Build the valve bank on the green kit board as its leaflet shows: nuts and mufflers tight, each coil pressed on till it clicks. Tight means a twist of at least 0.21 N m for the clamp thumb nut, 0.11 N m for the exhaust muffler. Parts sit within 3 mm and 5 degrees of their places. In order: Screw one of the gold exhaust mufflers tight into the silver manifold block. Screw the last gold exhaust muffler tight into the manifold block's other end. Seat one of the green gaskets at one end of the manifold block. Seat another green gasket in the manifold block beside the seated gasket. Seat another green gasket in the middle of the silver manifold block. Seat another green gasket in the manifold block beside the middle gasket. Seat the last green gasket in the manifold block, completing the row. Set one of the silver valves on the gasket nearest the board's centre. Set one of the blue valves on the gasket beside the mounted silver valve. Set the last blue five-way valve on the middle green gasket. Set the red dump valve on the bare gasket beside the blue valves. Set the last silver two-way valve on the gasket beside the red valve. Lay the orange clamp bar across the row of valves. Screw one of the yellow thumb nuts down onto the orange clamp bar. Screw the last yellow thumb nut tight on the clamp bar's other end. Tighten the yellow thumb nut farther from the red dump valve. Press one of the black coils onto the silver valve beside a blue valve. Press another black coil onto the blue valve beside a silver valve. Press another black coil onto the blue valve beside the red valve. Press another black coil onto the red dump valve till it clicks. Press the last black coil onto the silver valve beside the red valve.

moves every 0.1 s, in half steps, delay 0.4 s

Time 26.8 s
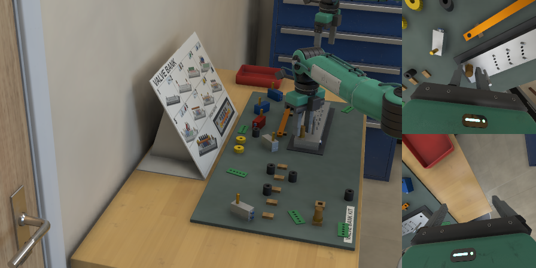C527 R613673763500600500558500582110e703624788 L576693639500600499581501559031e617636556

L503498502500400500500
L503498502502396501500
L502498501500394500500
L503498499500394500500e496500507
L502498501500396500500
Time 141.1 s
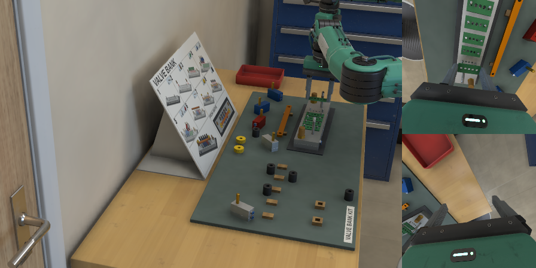C527 R613673764500600500558500582110e703626788 L594689685498600499404498529053e602633593

hold
hold
hold
hold
hold
hold
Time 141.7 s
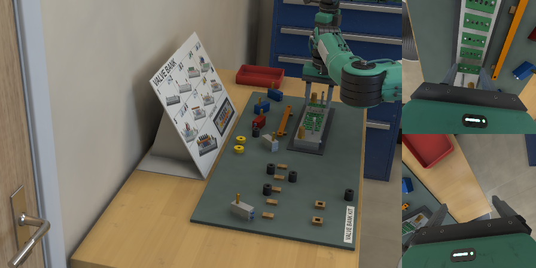C527 R613673764500600500558500582110e703626788 L594692685498600500404498529053e602635592

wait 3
L503502499
L503504499
L503506499
L502510501
L502516501
L502518501
L503512499
hold
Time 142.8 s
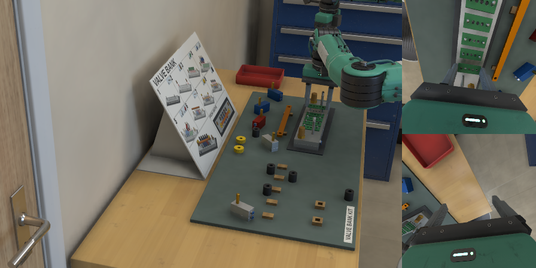C527 R613673763500600500558500582110e703626787 L594693685498600500404498529053e602635592

hold
L503502499499498502514
L503502499499498502513
hold
hold
L504494500
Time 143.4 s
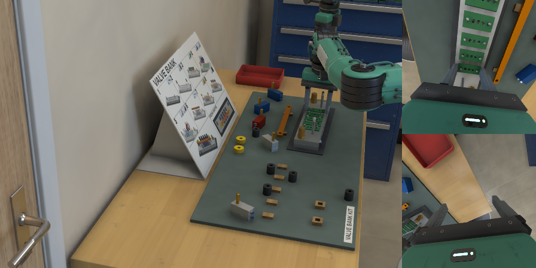C527 R613673764500600500558500582110e703626787 L594696685498600500404498529053e602637592

L504476500
L492454486500498500500e500476491
L473436462500494500500
L454444438500488500500
L442470419500486500500
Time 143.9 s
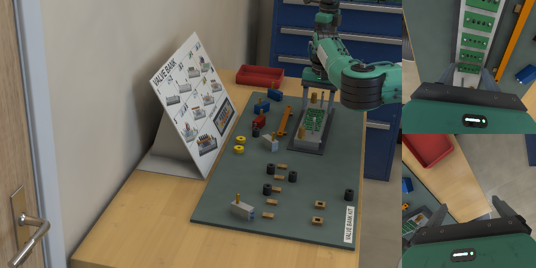C527 R613673764500600500558500582110e703626787 L594696685498600500404498529066e602637592

L432490409501486498500
L429496405501486498500
L431496406500486500500e523494442
L432496409500486500500e521490450
Re499498497 L432496409500484500500
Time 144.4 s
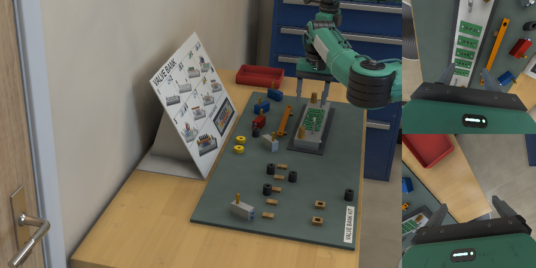C527 R613673763500600500558500582110e703626788 L586685673498600500402498522066e605632582

L432496409500484500500
L440498418500488500500
L454506435500490500500
L470510460
L487510482
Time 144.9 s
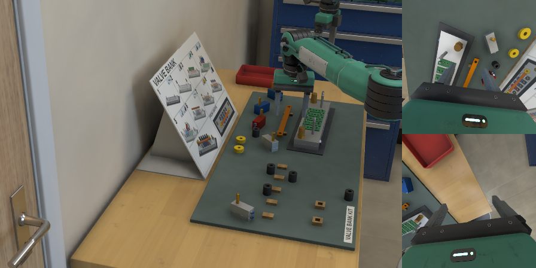C527 R613673763500600500558500582110e703626788 L568685650499600501401499510066e611631566

L499508497499498502500
hold
hold
hold
hold
